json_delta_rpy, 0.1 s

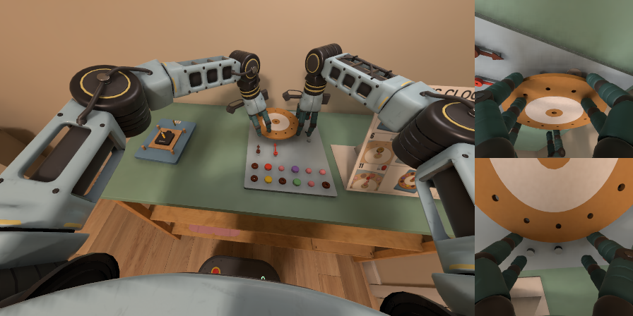R 616 -191 55, -1 -9 -100, 100 -9 0, 78, tips 18 -46 131, 19 48 131, -19 46 131, -19 -46 131. L 600 -27 59, 12 -30 -95, 93 36 0, 77, tips 19 47 130, 19 -46 131, -19 -46 131, -19 46 131. Base. Camera 129 7 456, 60 6 -80, 11 -99 0

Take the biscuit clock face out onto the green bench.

{"right": {"position": {"x": 0.0, "y": 0.0, "z": 7.1}, "grip": 0.56}, "left": {"position": {"x": -0.3, "y": 0.0, "z": 7.0}, "grip": 0.67, "thumb": {"thumb_x": -0.2, "thumb_y": -1.4, "thumb_z": 0.5}}}
